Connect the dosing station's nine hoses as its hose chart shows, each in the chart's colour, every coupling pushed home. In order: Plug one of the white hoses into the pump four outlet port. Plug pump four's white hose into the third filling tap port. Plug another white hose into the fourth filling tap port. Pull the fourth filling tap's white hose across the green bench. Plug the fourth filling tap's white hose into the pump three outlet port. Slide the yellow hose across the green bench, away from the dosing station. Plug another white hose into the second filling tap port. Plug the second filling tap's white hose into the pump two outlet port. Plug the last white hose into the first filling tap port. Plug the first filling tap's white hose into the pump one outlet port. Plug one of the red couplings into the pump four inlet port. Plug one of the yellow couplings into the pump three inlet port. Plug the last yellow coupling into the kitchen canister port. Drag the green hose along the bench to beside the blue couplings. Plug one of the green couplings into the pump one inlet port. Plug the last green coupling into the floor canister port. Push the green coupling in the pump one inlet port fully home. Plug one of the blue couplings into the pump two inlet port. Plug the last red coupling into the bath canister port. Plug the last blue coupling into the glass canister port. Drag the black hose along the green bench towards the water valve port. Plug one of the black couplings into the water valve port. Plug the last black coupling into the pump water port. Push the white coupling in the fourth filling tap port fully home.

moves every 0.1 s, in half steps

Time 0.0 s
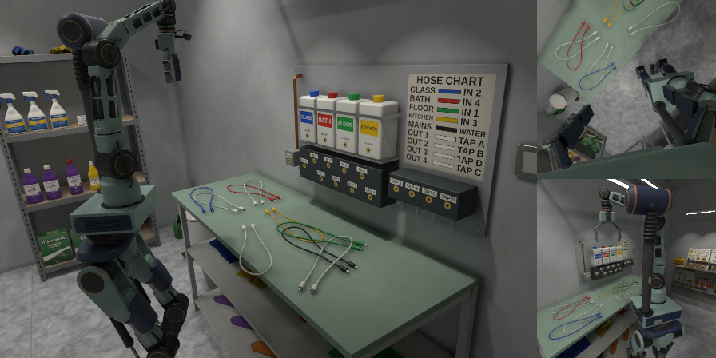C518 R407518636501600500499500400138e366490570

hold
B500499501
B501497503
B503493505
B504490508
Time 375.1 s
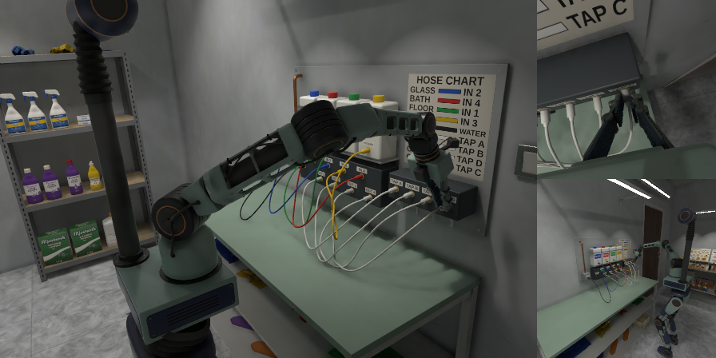C518 R623609498541588523552499414015e525535430

R518500509504502494500
R518500509505502490500
R518502509507500490500
R520502509507500490500
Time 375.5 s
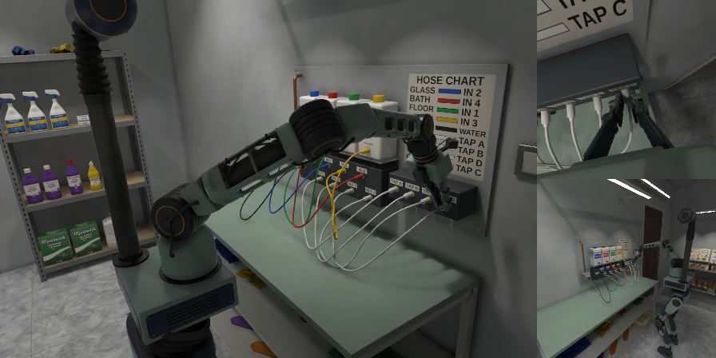C518 R623609498543587525551499414015e525535428

R521500511504500494500
R518500509500500498500
R510500503498500500500
R502500498500502500500
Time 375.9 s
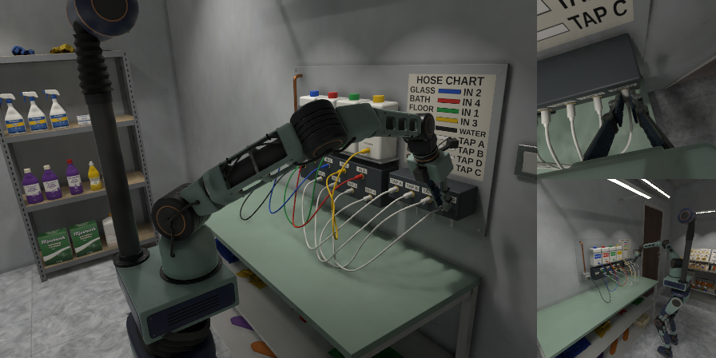C518 R623609499542587524551499414015e525535429

R500500498500502500500
hold
hold
R500500498500500500510
R500500498500500500508
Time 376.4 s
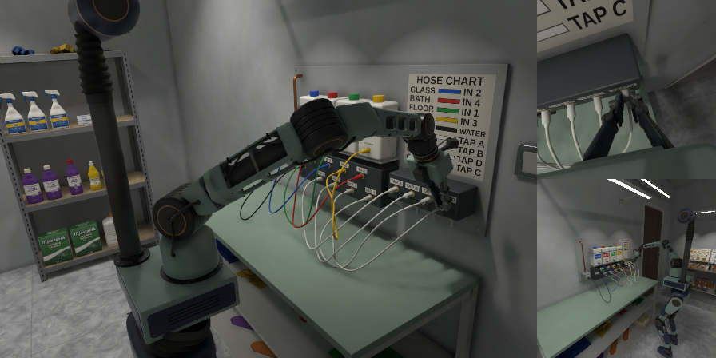C518 R623609499542587524551499414015e524534428

hold
hold
R488488501500500500514
R468468496
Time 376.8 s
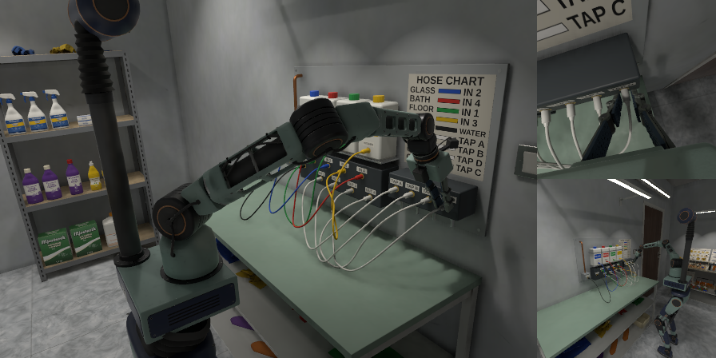C518 R622608498542587524551499414023e524533428

R446452497502500500500
R426446504
R415450512502500498500
R409452517e429430492
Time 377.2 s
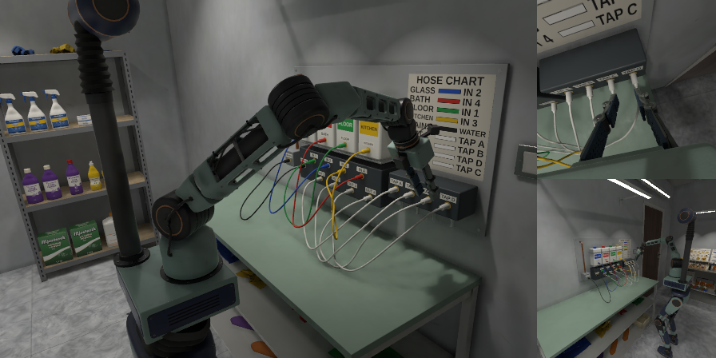C518 R607597499544586525551500414037e513521423

R405452519502500498500
R405452521
R407450519502500500500
R411448516502498498500
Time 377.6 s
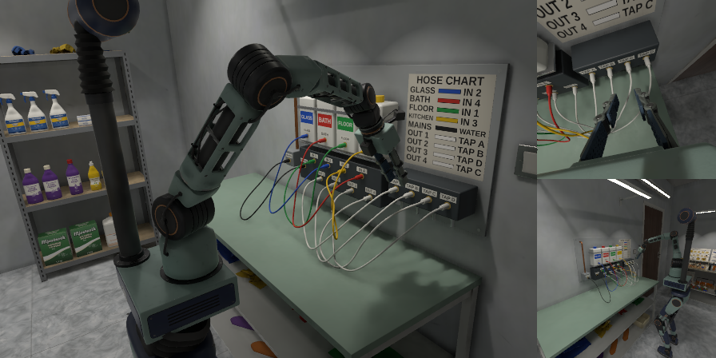C518 R587586503546585527550500414037e495507423

R416442506502498498500e429466480
R427430490502500498500e444486455
R458428464502500500500e463504438
R493436442502500500500e479516435
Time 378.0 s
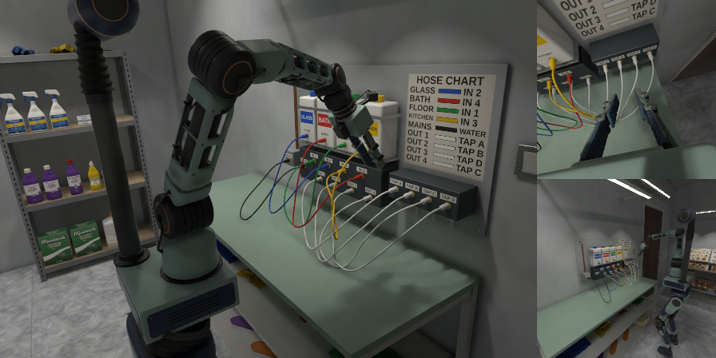C518 R572572501548583528551499414037e481502415

R515450433502498498500e493528432
R517466431502498498500e502538430
R505478442502500500500e495530442
R492488454
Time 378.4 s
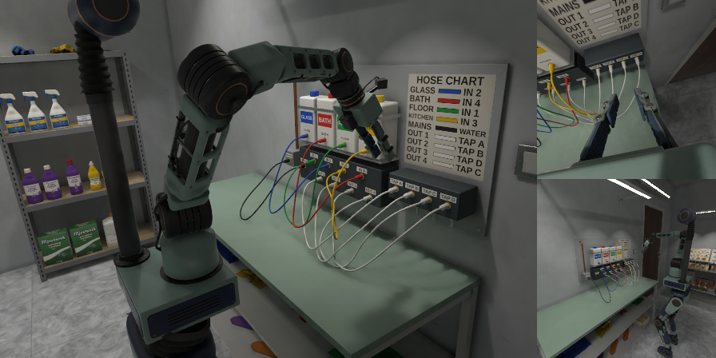C518 R574564486549582530551500414037e480508401

R485496475
R492498490
hold
hold
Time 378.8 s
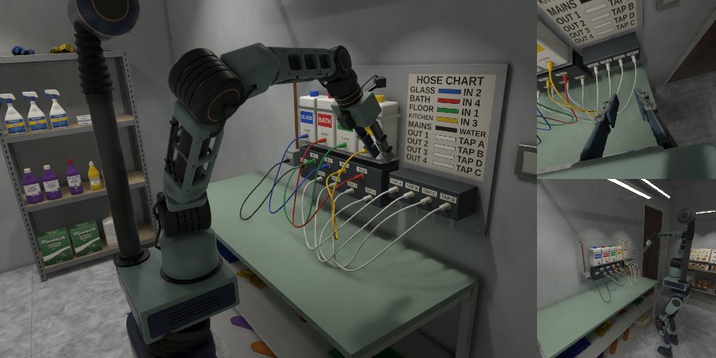C518 R572564483549582529551500414037e478509398

hold
hold
hold
hold
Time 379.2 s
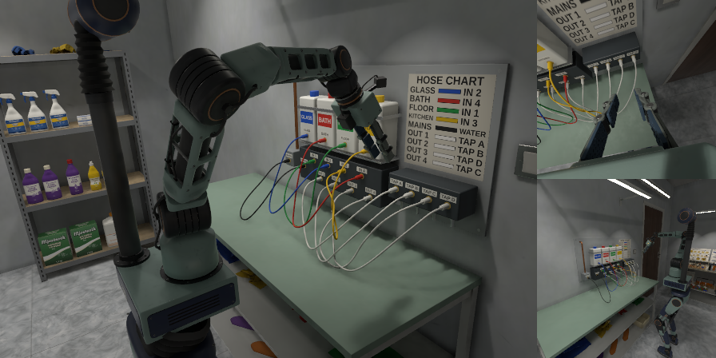C518 R572564483549582529551500414037e478509398

hold
hold
hold
hold
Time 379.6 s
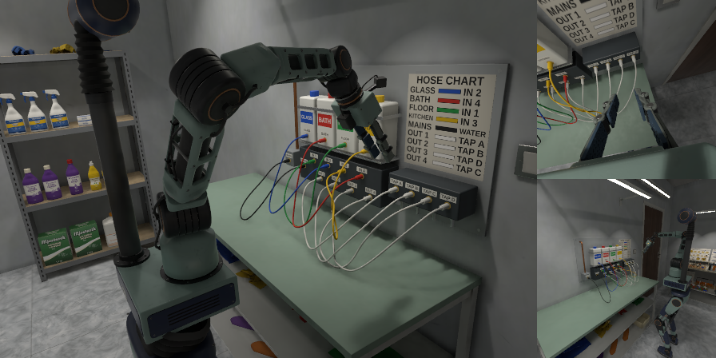C518 R572564483549582529551500414037e478509398

done
